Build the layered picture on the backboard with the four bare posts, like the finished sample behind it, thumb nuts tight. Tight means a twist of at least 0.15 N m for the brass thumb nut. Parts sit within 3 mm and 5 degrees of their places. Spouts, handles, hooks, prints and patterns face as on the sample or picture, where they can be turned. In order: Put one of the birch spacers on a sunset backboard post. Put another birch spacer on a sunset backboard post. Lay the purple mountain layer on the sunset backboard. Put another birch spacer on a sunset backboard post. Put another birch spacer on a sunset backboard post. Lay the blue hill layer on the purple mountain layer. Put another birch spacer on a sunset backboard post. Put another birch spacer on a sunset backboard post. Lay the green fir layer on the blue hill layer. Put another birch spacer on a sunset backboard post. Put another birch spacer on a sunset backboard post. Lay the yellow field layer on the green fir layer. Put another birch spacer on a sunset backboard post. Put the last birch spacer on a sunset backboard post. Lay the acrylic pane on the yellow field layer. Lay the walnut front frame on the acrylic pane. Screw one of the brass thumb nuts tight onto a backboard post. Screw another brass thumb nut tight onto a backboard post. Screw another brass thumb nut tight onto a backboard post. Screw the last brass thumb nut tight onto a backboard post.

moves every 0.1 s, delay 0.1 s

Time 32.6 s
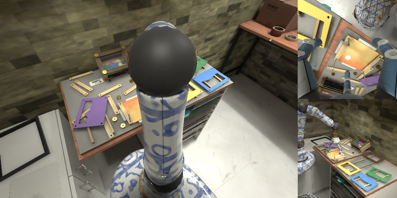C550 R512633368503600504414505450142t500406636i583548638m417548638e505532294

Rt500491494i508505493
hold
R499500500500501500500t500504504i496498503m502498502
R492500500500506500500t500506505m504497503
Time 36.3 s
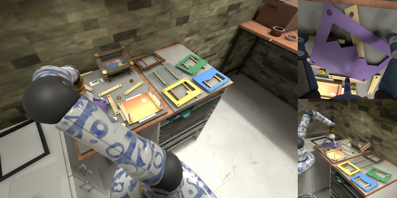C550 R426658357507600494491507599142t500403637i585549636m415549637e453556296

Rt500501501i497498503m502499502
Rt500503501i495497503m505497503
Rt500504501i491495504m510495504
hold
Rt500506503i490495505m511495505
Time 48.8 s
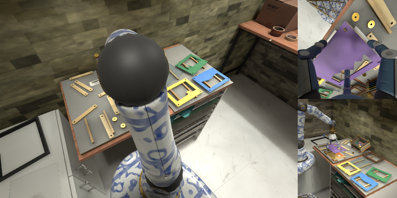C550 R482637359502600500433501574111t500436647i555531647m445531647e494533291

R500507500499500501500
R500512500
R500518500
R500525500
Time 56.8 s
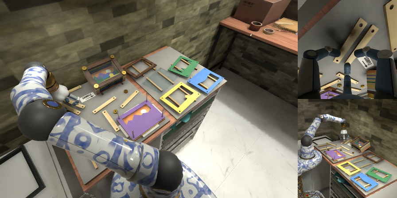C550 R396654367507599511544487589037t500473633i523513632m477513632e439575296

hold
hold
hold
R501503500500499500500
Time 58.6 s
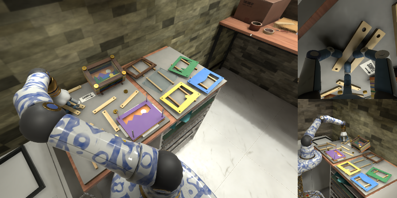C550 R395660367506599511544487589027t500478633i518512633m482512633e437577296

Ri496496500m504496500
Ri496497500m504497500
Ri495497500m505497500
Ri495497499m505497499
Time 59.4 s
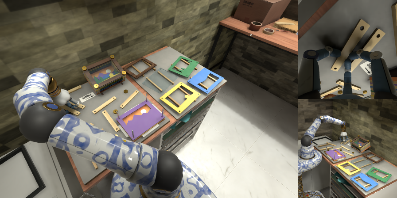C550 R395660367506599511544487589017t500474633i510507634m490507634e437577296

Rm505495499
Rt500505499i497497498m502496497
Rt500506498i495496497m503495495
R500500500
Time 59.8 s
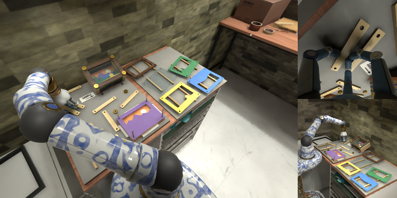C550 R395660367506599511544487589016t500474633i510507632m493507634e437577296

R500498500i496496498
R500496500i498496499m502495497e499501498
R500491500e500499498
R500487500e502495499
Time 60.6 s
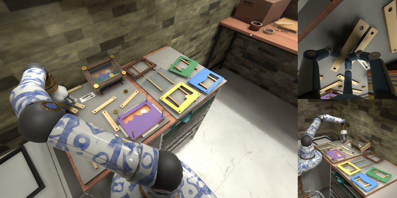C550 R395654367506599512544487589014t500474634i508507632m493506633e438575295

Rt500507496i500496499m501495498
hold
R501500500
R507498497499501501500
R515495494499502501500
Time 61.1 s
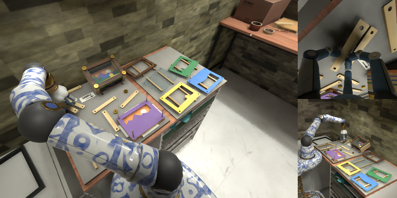C550 R397654366506599511545488589014t500474634i508507632m493506633e439574294

R527491490499504501500
R537488486499506501500
R545486483499507502500
R547485482498507502500e524467478
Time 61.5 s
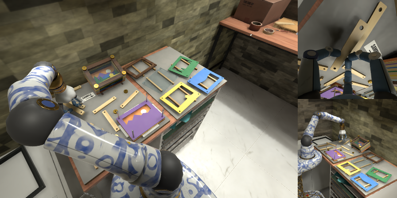C550 R412649361503600509552490585014t500474634i508507632m493506633e446561287

R547485482498507501500
R548485482498507501500
R548485482498507501500m500495499
R548485482498507501500
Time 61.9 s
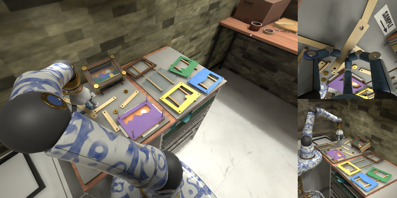C550 R433643352501600507560494579014t500474634i508507632m493506633e460547279

R548485482498507500500
R548486482498508500500e538479487
R548487482498508501500e541481487
R548488482497507501500e542484487
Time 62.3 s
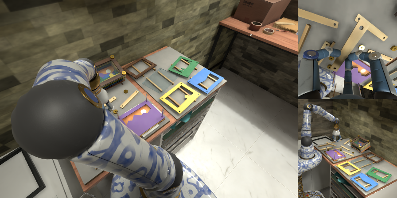C550 R454637344498600504569498572014t500474634i508507632m493506633e479537273

R548492482497507500500e531491483
R545496483498507500500
R537501485498506500500
R528505489498505499500
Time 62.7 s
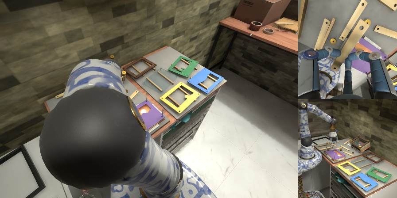C550 R473635337496600501576502565014t500474634i508507632m493506633e488534266

R516505495499503499500
R506503498
hold
hold
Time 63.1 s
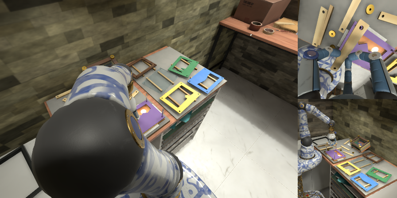C550 R477637335497600500577502563014t500474634i508507632m493506633e487535264

hold
R501501500
R501502501500500499500
R500503501
R500506500
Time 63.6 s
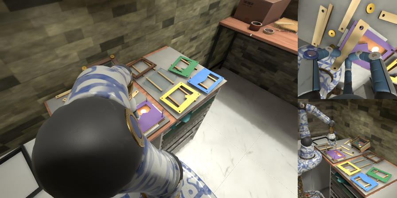C550 R477637335498600500577502563014t500474634i508507632m493506633e487535265

R500511500e505497509
R500517500e508495515
R501524501e510495522
R501528500e512495528
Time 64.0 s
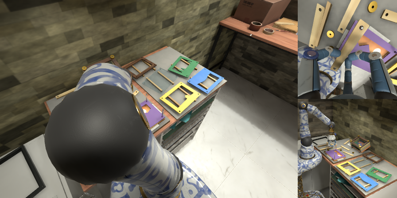C550 R477644335498600500577501563014t500474634i508507632m493506633e490533272

R500524500e511497526
R499518500e505499520
R499511501e500500510
R500505500e498500504
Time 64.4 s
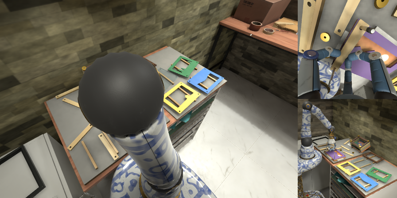C550 R477654335498600500577501563014t500474634i508507632m493506633e492532281

R500502500e499500501
hold
hold
hold
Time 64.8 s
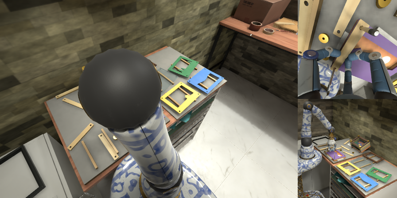C550 R477654335498600500577501563014t500474633i508507632m493507633e492532281

Rt500504498i500498499m500497499
R500499500t500500501i500499500m500499500
Rt500499500i501500500m499500500
R500498500t500498500i502501500m498501500
R500497499t500497499i503502500m497502500
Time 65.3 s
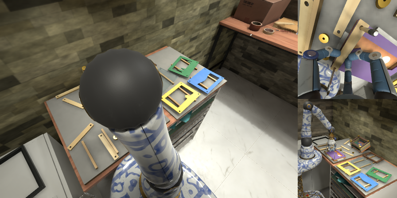C550 R477654335498600500577501563016t500473634i509507633m492507633e493532281

R501494499t500496499i507504500m493504500
R501487500t500493500i513507500m485507499
R500479501t500496500i513506500m486506499
R500473500500500499500t500499500e489503472
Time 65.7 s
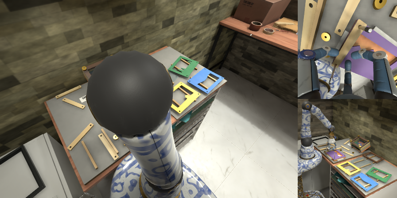C550 R477648335498600500577502563037t500467633i519513632m481512633e494532276

R500471499t500503499e486504470
R500476500t500505499e490504478
R500485500
R500493501
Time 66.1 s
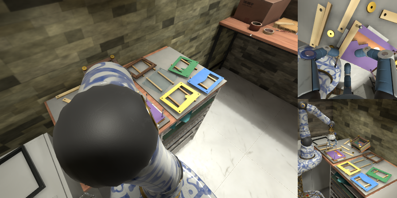C550 R477638335498600500577501563040t500471632i524514633m476514632e490534266

hold
hold
R494497503500499500500i500499500
R486494507500498500500t500503500i497498499m503498499
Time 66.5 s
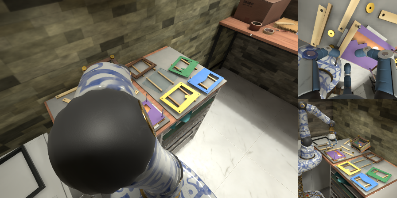C550 R476637336499600500577501564040t500472632i524514633m476514632e490534267

R476493513500496500500t500500501i500499500m500499500
R468492517500494500500t500502500i497498499m503498499
R463494520500494500500t500499500i501500500m499500500e498499528
R462497520501494500500m499500501
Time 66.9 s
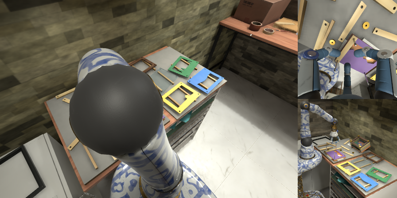C550 R463634343500600500572500569036t500473632i522513632m478513632e490533277

R460501521501494500500
R459506522500493501500
R457511523500492501500t500501500
R457515523500493501500
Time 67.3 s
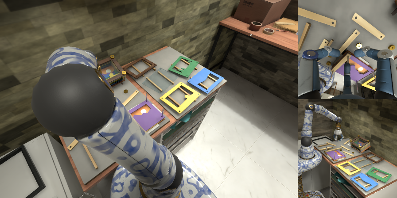C550 R445636352500600500564500577038t500473632i524513632m477513633e472540283

R457516522501493501500
R457516523501492501500
R458516523500493501500
R457517523500493500500
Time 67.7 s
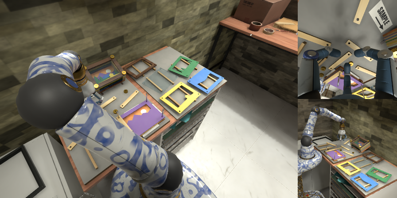C550 R426643362500600500556500583037t500474632i524513632m476513633e456552292

R457517523501493500500
R458516522501493501500
R460515522501493501500
R461515521501493501500
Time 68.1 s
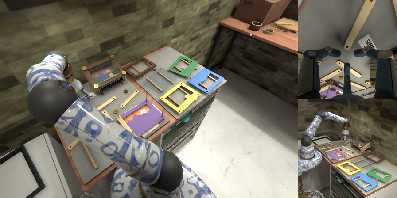C550 R407650372501600500547499588037t500474632i524513632m476513633e446567304

R468513517500494501500
R479509511500496501500
R489505506
R496502502501499501500
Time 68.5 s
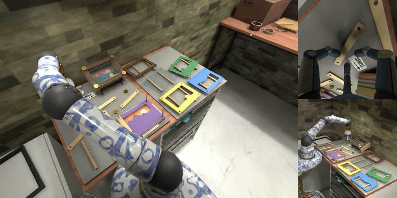C550 R397654377501600500541500591037t500474632i524513632m476513633e443578312

hold
hold
R500501500
R500504501
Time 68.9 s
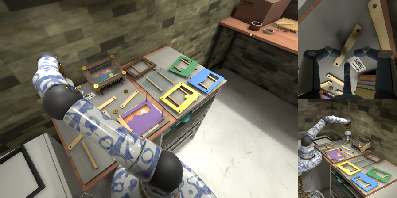C550 R397654377500600500541499591037t500474632i524513632m476513633e443577312

R500507501e496506499
R500512500500499500500
R500515499
R500511500
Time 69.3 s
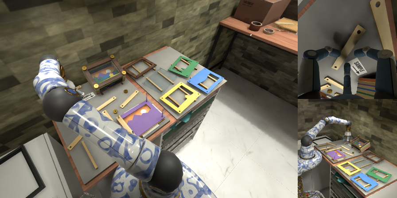C550 R397659378501600500540499592037t500474632i524513632m476513633e441580311

R500506500
R500503500
hold
hold
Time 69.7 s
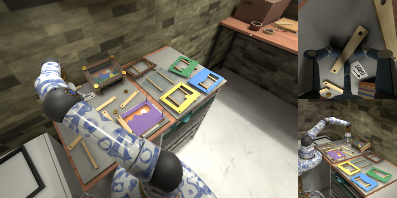C550 R397661378500600500540499592037t500474632i524513632m477513633e441581312

Rt500502500i498499500m503499499
Rt500505500i496498500m505498499
Rm505498500
Ri496498500m504498500
Rt500498500i496498500m504498500
Ri496498500m499500500
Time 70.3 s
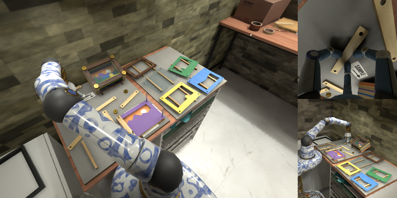C550 R397661378500600500540499592029t500478633i520512632m481512633e441581312

Ri498499500
Rt500502499i498499498m502498498
Rt500504499i498498498m505497498
R500498500
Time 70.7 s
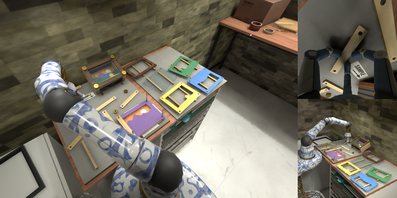C550 R397661378500600500540499592027t500476632i517510632m482510632e441581312

R500495500
R500490500m501498499
R500486500
R500487500
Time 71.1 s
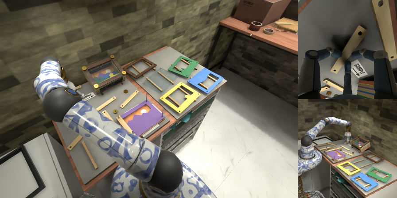C550 R396658378500600500540499592024t500477633i516510631m485510632e442579312

R501490500
R501495500
R500498500
hold
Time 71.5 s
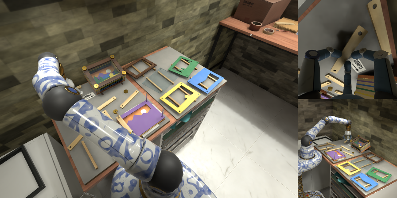C550 R396654378500600500540499592024t500477633i516510631m485510631e442578312

hold
R507495499500496500500
R514488498500490500500
R525479497500482500500
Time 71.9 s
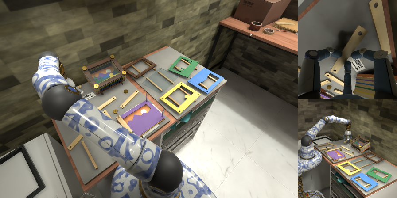C550 R399652377500600500533499594024t500477633i516510631m485510631e444575310

R534472496501476499500
R541470494501472499500
R545472494500469499500
R547479494499467499500
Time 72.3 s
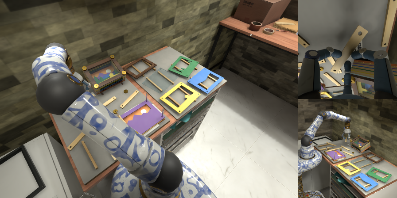C550 R416640375500600502492498600024t500477633i516510631m485510631e454558305

R549486494500465498500e529470491
R551492494500464498500e530473491
R552495494500464498500
R554495494500463498500
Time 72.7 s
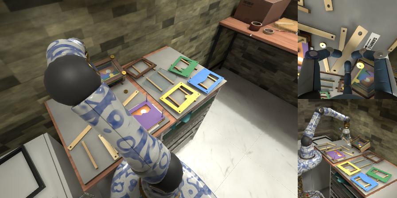C550 R439636372500600502441499581024t500477633i516510631m485510631e469545301

R553495493500463498500
R554496493500463498500
R554496493500464498500
R553497493500464498500
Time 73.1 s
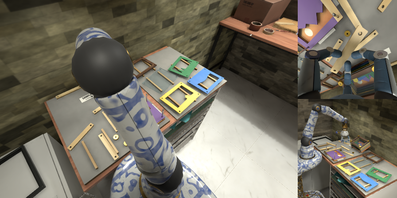C550 R462634369501600502407500537024t500477633i516510631m485510631e486536298

R554498492500463498500
R554498492499464498500
R554499492499464497500
R553500492500464497500
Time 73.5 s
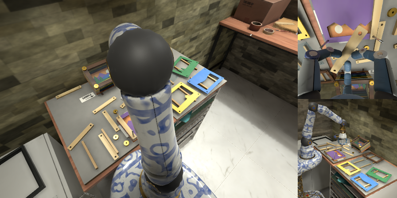C550 R486634365501600502402502482024t500477633i516510631m485510631e500532293

R551502491500465498500
R543506492500471498500
R532508495500478498500
R518507497499487498500
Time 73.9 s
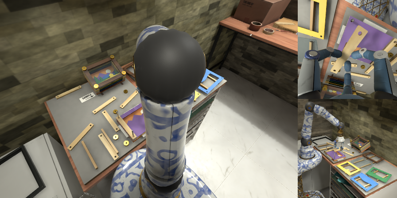C550 R504636362502600503420503441024t500477633i516510631m485510631e507531290

R507505499500495499500
hold
R501500500
hold
